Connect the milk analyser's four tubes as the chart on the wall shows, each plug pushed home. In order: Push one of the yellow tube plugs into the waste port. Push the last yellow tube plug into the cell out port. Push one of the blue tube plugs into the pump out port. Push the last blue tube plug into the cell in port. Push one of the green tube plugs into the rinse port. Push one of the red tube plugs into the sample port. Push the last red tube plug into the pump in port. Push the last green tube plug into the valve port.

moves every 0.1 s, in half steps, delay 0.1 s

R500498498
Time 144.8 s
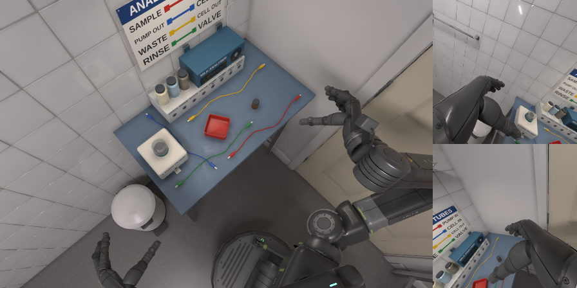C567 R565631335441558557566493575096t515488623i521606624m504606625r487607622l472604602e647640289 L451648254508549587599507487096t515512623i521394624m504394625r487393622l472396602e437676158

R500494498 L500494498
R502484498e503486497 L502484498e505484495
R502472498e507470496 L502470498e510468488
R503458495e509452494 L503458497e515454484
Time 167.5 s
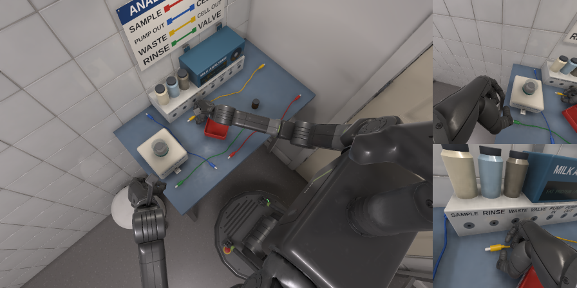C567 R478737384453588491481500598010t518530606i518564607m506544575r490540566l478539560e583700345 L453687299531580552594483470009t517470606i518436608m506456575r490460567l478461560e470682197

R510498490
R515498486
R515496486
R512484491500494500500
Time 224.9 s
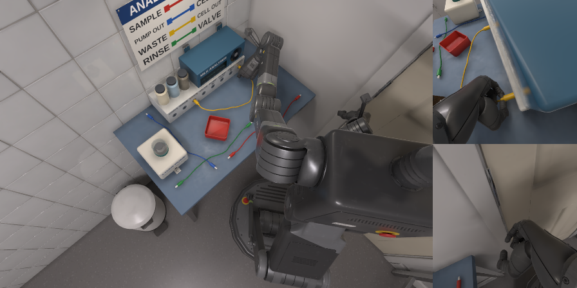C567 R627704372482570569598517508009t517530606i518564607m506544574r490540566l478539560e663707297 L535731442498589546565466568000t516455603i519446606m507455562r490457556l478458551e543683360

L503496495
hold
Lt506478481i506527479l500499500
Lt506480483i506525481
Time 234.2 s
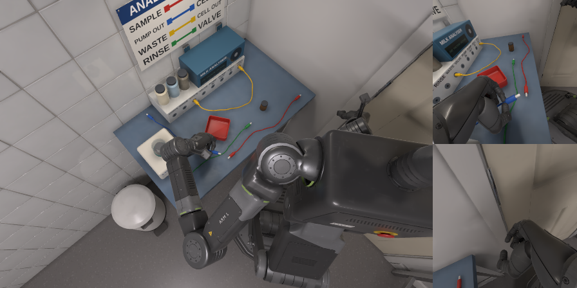C567 R627704371482570569598517508009t517530606i518564607m506544574r490540566l478539560e663707297 L498722338536592483467496406000t518463605i519447606m506457571r490460563l479460557e493679252

L514456554493458497500m500500497l500500498
L513462557493458497500t502487493m500500497r500500497l501499498
L513466559493460497500i502513492m500500497r500500497l501499498
L513472559493460497500
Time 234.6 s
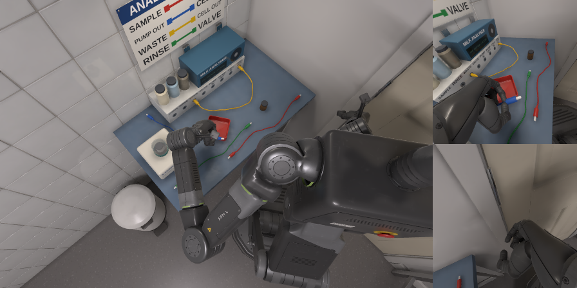C567 R627704371482571569598517508009t517530606i518564607m506544574r490540566l478539560e663707297 L500714349541591490494492401000t517462605i520447607m506457567r490460560l479460554e492682255

L514478561493458497500m500500497r500499497l500500498
L514482561493458497500t502490496i502509495l500500498
L514486561493458497500t501494498i501506497m500499498
L513490559493458497500m500499498r499499499l500499499
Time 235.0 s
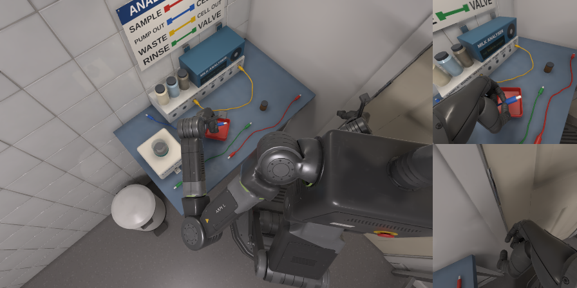C567 R627704371482571569598517508009t517530606i518564607m506544574r490540566l478539560e663707297 L502710361545589498521487403000t517463606i519447608m506457564r491459557l479460552e491686263

L513492557495458497500i501507496e510536555
L514494552495460497500t502493497m500499499r499499499
L515496550495460497500
L515496548495458497500
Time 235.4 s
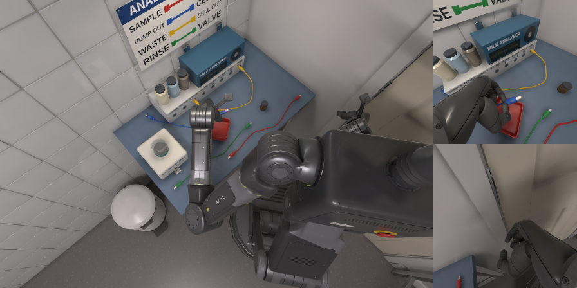C567 R627704371482571569598517508009t517530606i518564607m506544574r490540566l478539560e663707297 L505709372546588507546483413000t517463606i519447608m506455562r490458556l478459551e492692273

L516498546497458497500
L516498544497458497500
L517500541497460497500
L517502539497458497500
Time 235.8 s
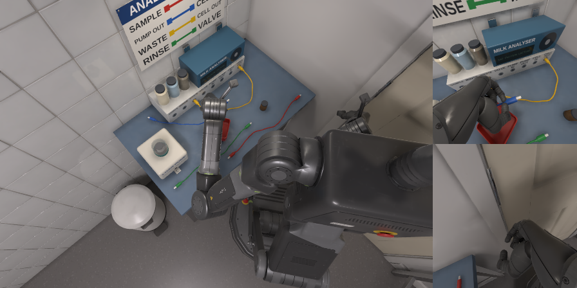C567 R627704371482571569598517508009t517530606i518564607m506544574r490540566l478539560e663707297 L507709381545587518568479429000t517463606i519447608m506455562r490458556l478459551e496698284

L518504537497458497500
L518504535497460497500
L518504533497460497500
L519506531497460497500
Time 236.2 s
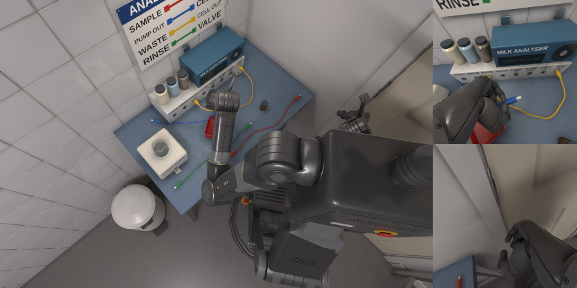C567 R627704371482571569598517508009t517530606i518564607m506544574r490540566l478539560e663707297 L510710388541587528584476451000t517463606i519447608m506455562r490458556l478459551e503703294

L519506531497458497500
L519508531497458497500
L519508529497458497500
L521508528497460497500e543506544
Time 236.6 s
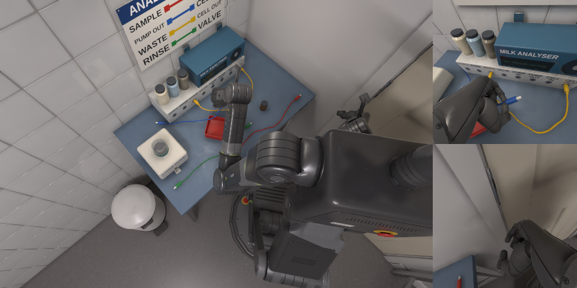C567 R627704371482571569598517508009t517530606i518564607m506544574r490540566l478539560e663707297 L513711394534586538593473477000t517463606i519447608m506455562r490458556l478459551e512707304

L520508526500460498500e542504542
L520510526500460498500e528500543
L518512527499458496500e520498543
L518512527499458496500e525496546
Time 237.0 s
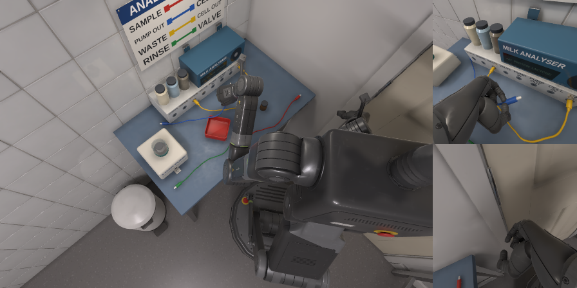C567 R627704371482571568598517508009t517530606i518564607m506544574r490540566l478539560e663707297 L516714400525586545596471503000t517463606i519447608m506455562r490458556l478459551e520708312

L516514527499458496500e538496543
L516516527497460497500
L517516529497460497500
L517520529499460496500
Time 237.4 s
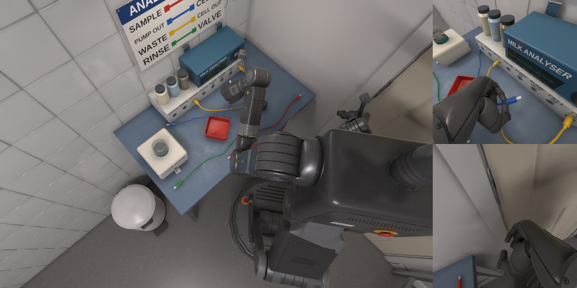C567 R627704372482571569598517508009t517530606i518564607m506544574r490540566l478539560e663707297 L519717405514586549590469530000t517463606i519447608m506455562r490458556l478459551e527707320

L513524530499458496500
L509528531497458495500
L505534530497462495500
L502540528497466495500
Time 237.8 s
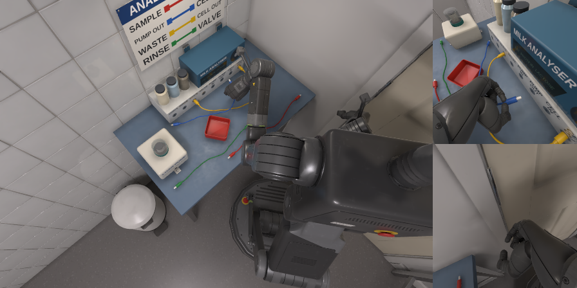C567 R627704372482571569598517508009t517530606i518564607m506544574r490540566l478539560e663707297 L521722411502586550577467554000t517463606i519447608m506455562r490458556l478459551e536705329

L497538523497474495500
L496528517495484495500t502492496i502508495r500499500
L496514509497492497500
hold
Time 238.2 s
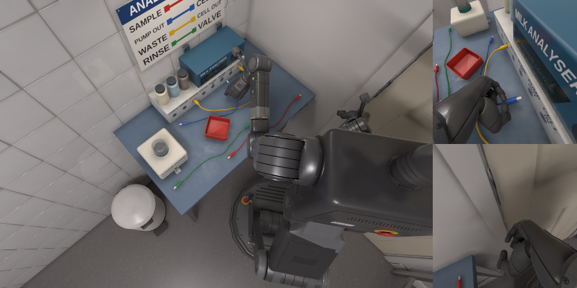C567 R627704372482571568598517508009t517530606i518564607m506544574r490540566l478539560e663707297 L520729415497588548567466566000t517463606i521447608m506455562r490458556l478459551e541702335

hold
L500498498
Lt502491496
hold
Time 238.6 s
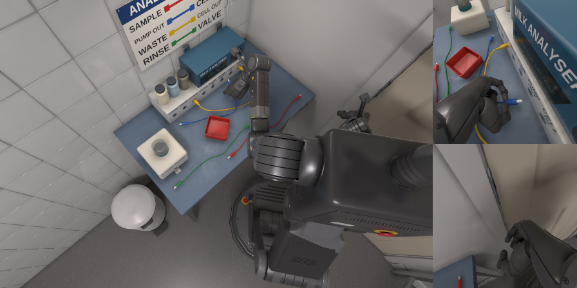C567 R627704372482571568598517508009t517530606i518564607m506544574r490540566l478539560e663707297 L520729416497588548566466567000t517463606i523448608m506455562r490458556l478459551e541702335

Li498508495
L500498498t502491495i498509494
hold
Lt502490495
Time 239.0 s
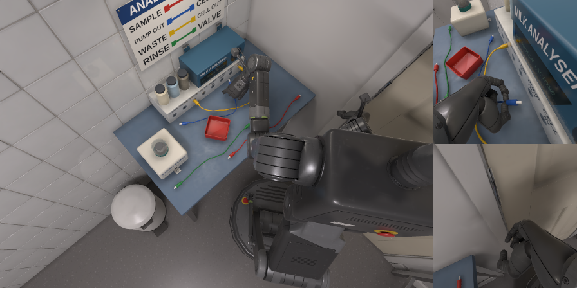C567 R627704372482571568598517508009t517530606i518564607m506544574r490540566l478539560e663707297 L520729415498588548566466567000t516462606i522448608m506455562r490458556l478459551e541702335

Li502510493
hold
Lt503493497i502507496r500499499l500500499
Lt503494497
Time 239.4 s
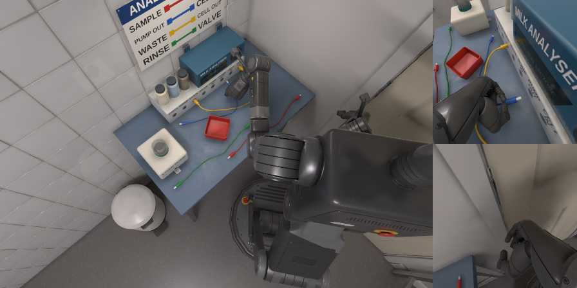C567 R627704372482571568598517508009t517530606i518564607m506544574r490540566l478539560e663707297 L520729415498588548566466567000t516462606i519447608m506455562r490457556l478459551e541702335

L500498498500500502500
Lt502495497i499506496
L500498500500500500500t502495498
hold
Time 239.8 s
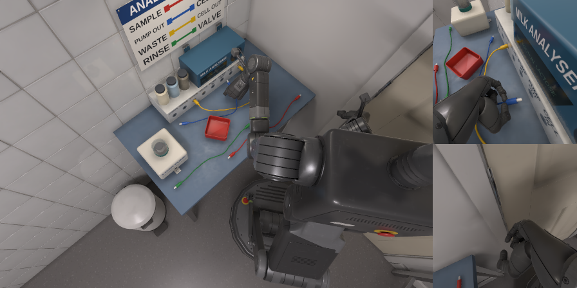C567 R627704372482571568598517508009t517530606i518564607m506544574r490540566l478539560e663707297 L519729415497588548566466567000t516463606i520447608m506455562r490457555l478459550e541702335

Li501506497
hold
hold
Lt502490495i502509494m500500501r500501501l500500501
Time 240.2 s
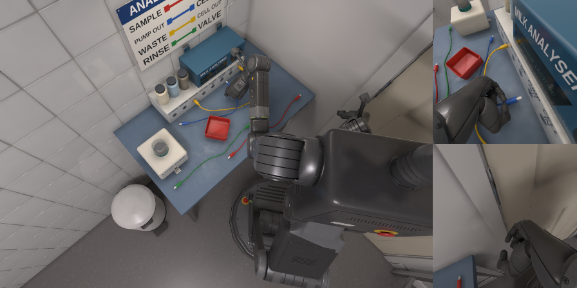C567 R627704372482571568598517508009t517530606i518564607m506544574r490540566l478539560e663707297 L519729415497588548566466567000t516463606i519447608m506455562r490457555l478459550e541702335

Lt503485492i503514490m500500502
Lt504483490i504516488m500500501r500500501
hold
Lm500500499
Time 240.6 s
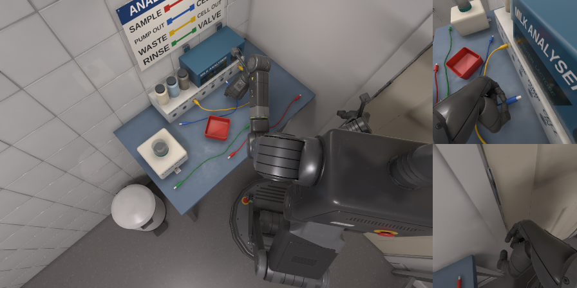C567 R627704372482571568598517508009t517530606i518564607m506544574r490540566l478539560e663707297 L519729415497588548566466567000t516462606i519448608m506455564r490457556l478459551e541702335

Lr500500499
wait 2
L500500500501500494500
L498500502499500488500
L495500503500500484500e489498507
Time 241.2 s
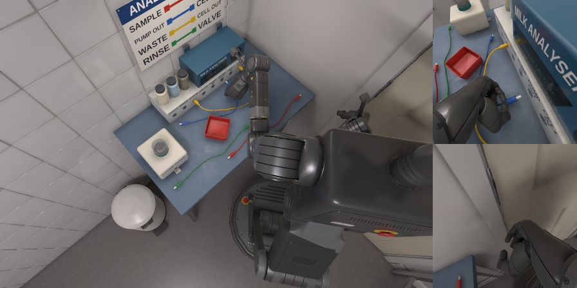C567 R627704372482571568598517508009t517530606i518564607m506544574r490540566l478539560e663707297 L519729415499588548565464567000t516462606i519448608m506455563r490457556l478459551e541702335

L495502505500500480500
L493502506501502477500
L495502505501502477500
L495500503502502481500
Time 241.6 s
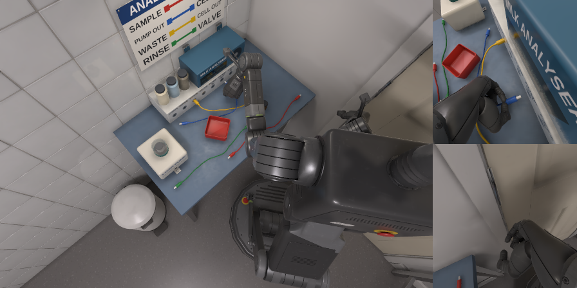C567 R627704372482571568598517508009t517530606i518564607m506544574r490540566l478539560e663707297 L519730417512587548560455566000t516462606i519448608m506455563r490457556l478459551e540701337

L497500503501502485500
hold
L500498502502500498500
L502498500
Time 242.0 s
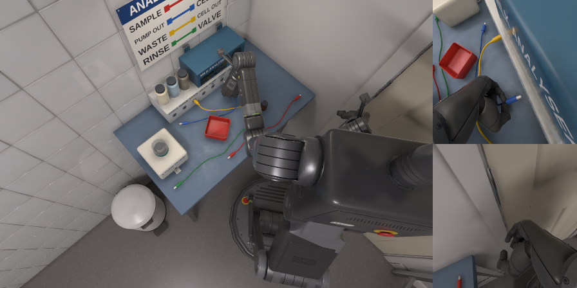C567 R627704372482571568598517508009t517530606i518564607m506544574r490540566l478539560e663707297 L518730417519585548557450565000t516462606i519448608m506455563r490457556l478459551e539701338

hold
hold
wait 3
L502500500
hold
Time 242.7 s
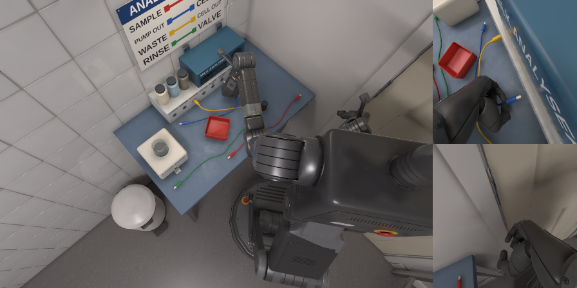C567 R627704372482571568598517508009t517530606i518564607m506544574r490540566l478539560e663707297 L518730417519585549557450565000t516462606i519448608m506455563r490457556l478459551e539701338

hold
hold
L495498505
L490498510498500500500
L489496513
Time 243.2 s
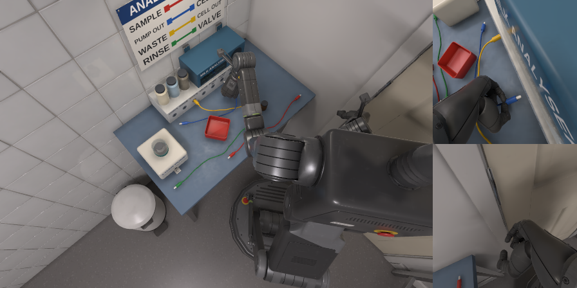C567 R627704372482571568598517508009t517530606i518564607m506544574r490540566l478539560e663707297 L518730418519585549557450565000t516462606i519448608m506455563r490457556l478459551e539701338

L490498510
L492496508
L492494508
L493490506
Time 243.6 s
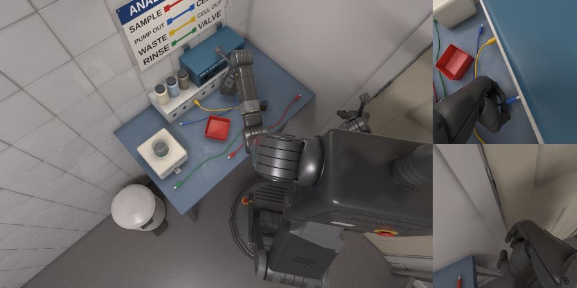C567 R627704372482571568598517508009t517530606i518564607m506544574r490540566l478539560e663707297 L516730420519586548557450566000t516462606i519448608m506455563r490457556l478459551e538700340

L493488506t504482489i504517488
Lt505479486i505520485
Lt506476482i506522481
Lt506473479i506525478
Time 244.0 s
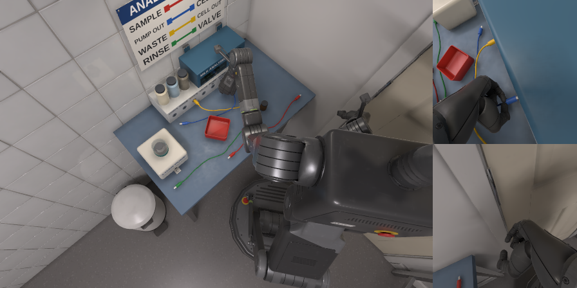C567 R627704371482571569598517508009t517530606i518564607m506544574r490540566l478539560e663707297 L516729420520586548557451566000t516462606i519448608m506455563r490457556l478459551e537699341

Lt507471476i507527475
Lt508469472i508529471
L495494505502498502500i508529470
L493492508503498503500t508469472
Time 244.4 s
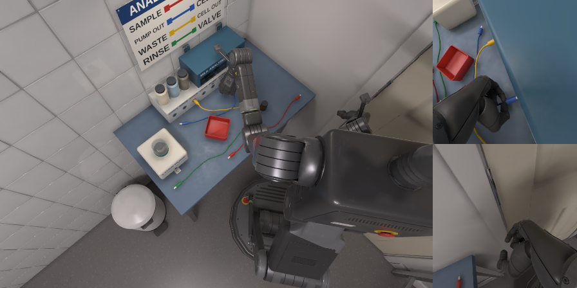C567 R627704372482571569598517508009t517530606i518564607m506544574r490540566l478539560e663707297 L516729420519586548557451566000t515460606i519447608m506455563r490457556l478459551e537699341

L490492510503496505500
L489492513504496507500
L487492515505494511500
L487492517505494513500
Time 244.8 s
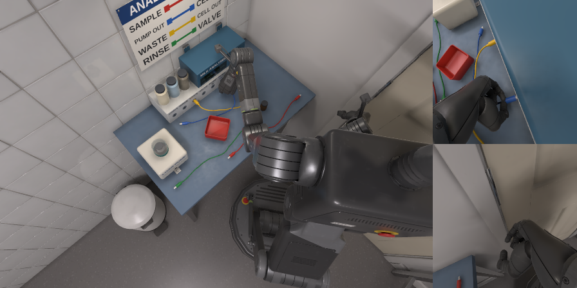C567 R627704371482570569598517508009t517530606i518564607m506544574r490540566l478539560e663707297 L515729421516586549557452566000t515457606i519444608m506455563r490457556l478459551e537699342

L484492520507494513500
L482492518507494515500
L479490517507494513500
L479490517
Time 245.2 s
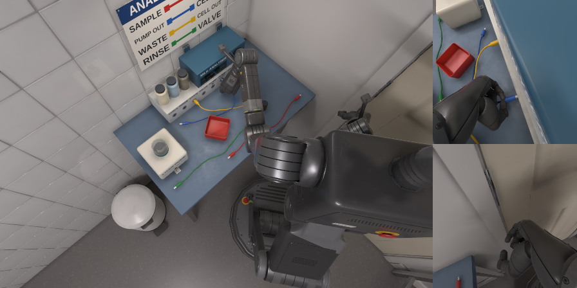C567 R628704371482570569598518508009t517530606i518564607m506544574r490540566l478539560e663707297 L515729422508586551558455568000t515456606i518442608m506455563r490457556l478459551e538699341

hold
hold
L476488520503498505500
L474488522504496509500
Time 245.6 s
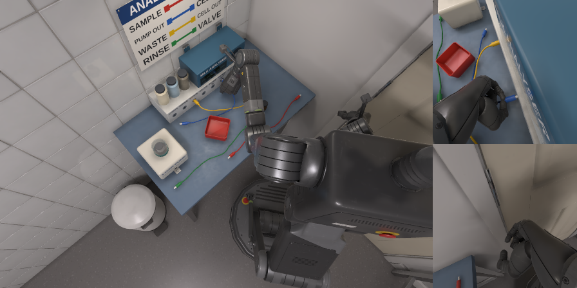C567 R628704371482570569598518508009t517530606i518564607m506544574r490540566l478539560e663707297 L515729422506586551558455568000t515456606i518442608m506455563r490457556l478459551e539699341

L471486525505496511500
L469486525505496513500
L467486526
hold
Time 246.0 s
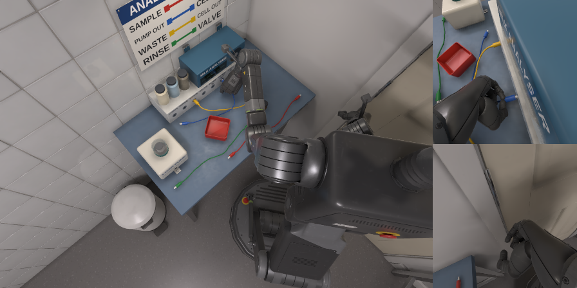C567 R628704371482570569598518508009t517530606i518564607m506544574r490540566l478539560e663707297 L515729422501586551559458569000t514455605i518441607m506455563r490457556l478459551e539699342

hold
L468482523
L470480523508498507500
hold
L471478525
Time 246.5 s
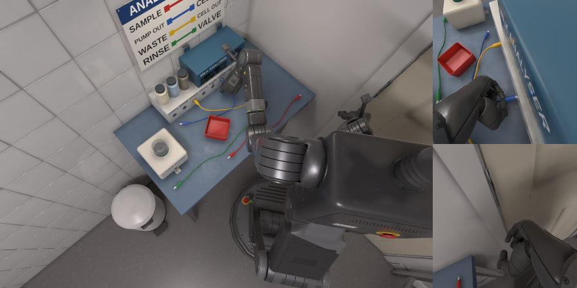C567 R628704371482570569598518508009t517530606i518564607m506544574r490540566l478539560e663707297 L515729422500586552558458570000t514454605i518441607m506455563r490457556l478459551e539699341

hold
L471480525505500505500
hold
hold
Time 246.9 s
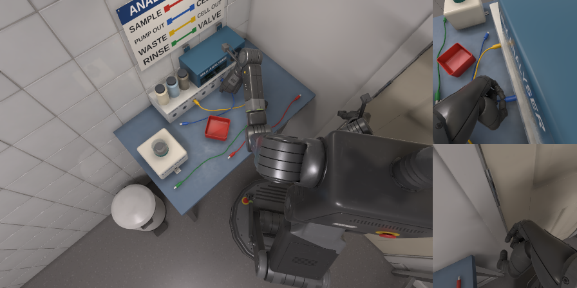C567 R628704371482570569598518508009t517530606i518564607m506544574r490540566l478539560e663707297 L514728423499585552558458570000t514454605i518440607m506455563r490457556l478459551e539699342

L485492514
L491496504
L497498497
L502500491
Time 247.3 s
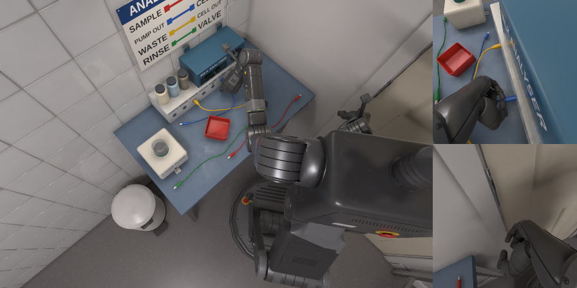C567 R627704371482570569598517508009t517530606i518564607m506544574r490540566l478539560e663707297 L514728423498585553559458569000t514454606i518441607m506455563r490457556l478459551e539699341

L502500491
L502498491
hold
hold
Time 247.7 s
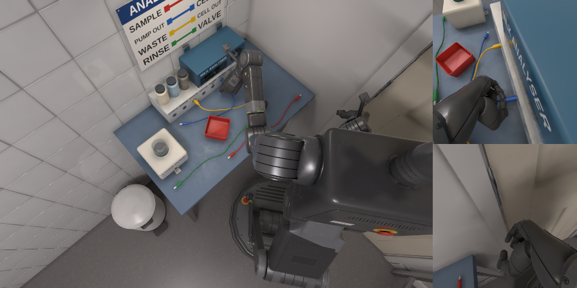C567 R627704372482571568598517508009t517530606i518564607m506544574r490540566l478539560e663707297 L514729422497584554559458569000t514455606i519441607m506455563r490457556l478459551e540700340

L503498493t508477477i507532476m500500501r500500501
L503498493500498502500t506489489i504520488m500501505r500500503l501501503
Lt503507498i500502498m500501509r500502508l501503505
Lt503514501i499493500m500499508r500501506l501501504
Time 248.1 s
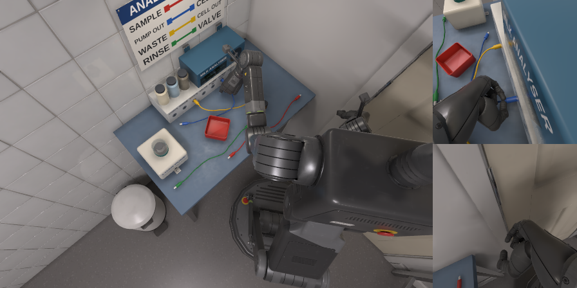C567 R627704372482571568598517508009t517530606i518564607m506544574r490540566l478539560e663707297 L514729422497584553559458569000t515458606i519444608m506456566r490458558l478459553e540700340

L503496497502502500500t503513502i498490501m500500507r500501503l500501503
L503494497t502510502i499491502m500501503r500500502
L503484495502502502500t500503500i499497500m500500501r500500502l500500502e492502493
L506470490503506505500m500500501
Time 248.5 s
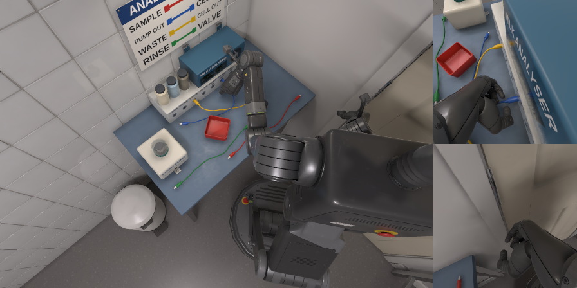C567 R627704372482571568598517508009t517530606i518564607m506544574r490540566l478539560e663707297 L514728421497584554559458568011t518472607i518435608m506457574r490459563l478461557e540700339

L509452484506516509500i500501500r500500502l501500502
L508440480507526511500t500499500
L503438479505532511500r500501501
L502442481503534512500l500500501
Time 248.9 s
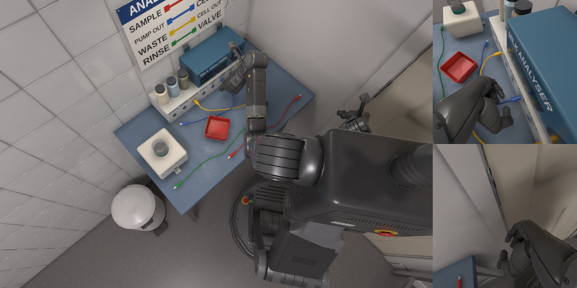C567 R627704372482571568598517508009t517530606i518564607m506544574r490540566l478539560e663707296 L516719419499582557570459559010t518471606i517435608m506456574r490459566l479461559e538702336

L502448483503536512500
L501452485502538510500e459508482
L499456486502538510500
L499458486502538510500
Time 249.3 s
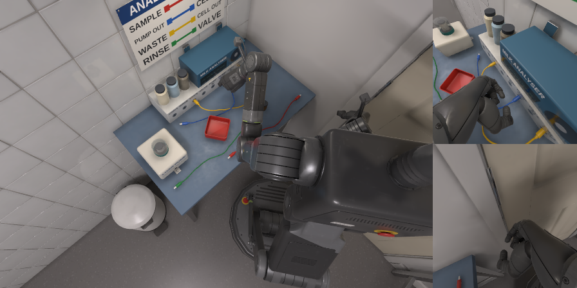C567 R627704372482571568598517508009t517530606i518564607m506544574r490540566l478539560e663707297 L516709415508581558585464539009t518470607i517435608m506456574r490460566l479461560e532703332

L499460486502538510500
L499460486502538510500
L499462486504538509500
L499462486504538509500
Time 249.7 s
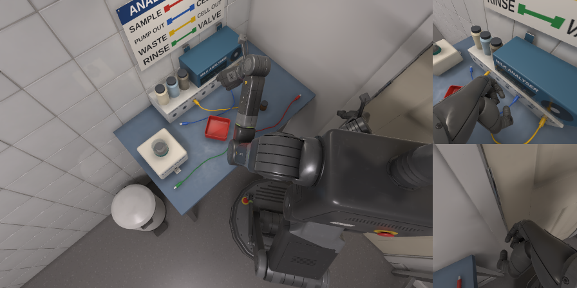C567 R627704372482571569598517508009t517530606i518564607m506544574r490540566l478539560e663707297 L516701413517581556594470515009t518470607i517435608m506456574r490460566l479461560e524704329

L497464488504538509500e455496483
L497464488504538509500e453494484
L497464488506538507500
L499464488506538507500
